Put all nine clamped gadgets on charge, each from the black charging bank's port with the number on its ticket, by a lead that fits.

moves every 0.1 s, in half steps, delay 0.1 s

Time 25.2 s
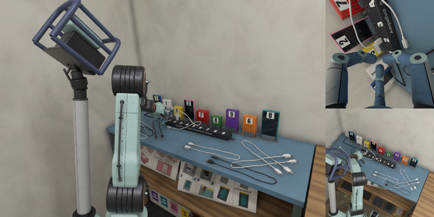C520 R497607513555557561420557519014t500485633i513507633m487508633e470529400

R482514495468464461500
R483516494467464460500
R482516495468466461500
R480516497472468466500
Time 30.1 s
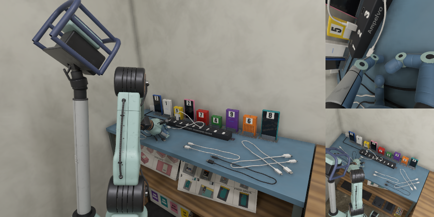C520 R491627506555555563464584459009t500501646i516509609m483509608e469531407

R497468491
R499448499
R499436501
R501434501
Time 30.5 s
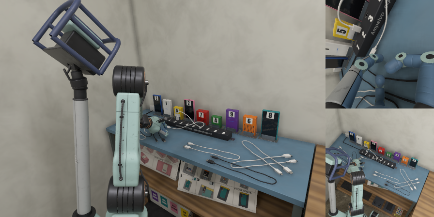C520 R491619504555555563464584459009t500500647i516509609m484510608e470528399

R501442501
R500458500
R500482500
hold
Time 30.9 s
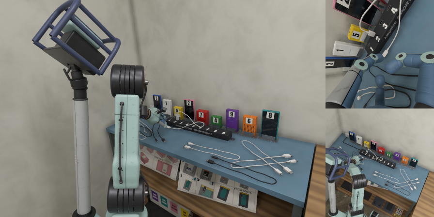C520 R491609504555555563464584459009t500500647i516509609m484510608e470527393

hold
hold
Rt500496502i501501504m499500504
Rt500476507i509505521m492505521
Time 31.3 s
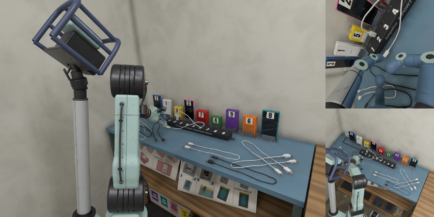C520 R491608504555555563464584459009t500500647i516509609m484510608e470527393

Rt500447508i529517537m471517537
Rt500437501i543525532m457525532
Rt500445493i544525515m456525515
Rt500467492i529516502m471516502
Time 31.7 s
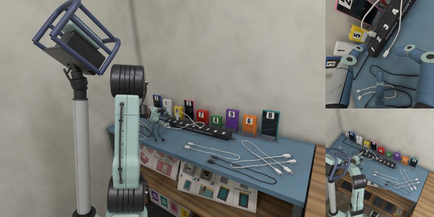C520 R491609504555555563464584459101t500441654i551530648m449530647e470527393

hold
Rt500495498i504502499
Rt500499499
hold
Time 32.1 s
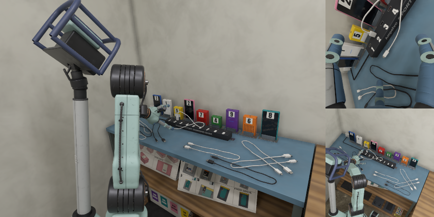C520 R491609504555555563464584459142t500418647i571541647m429541647e470527393

hold
hold
hold
hold
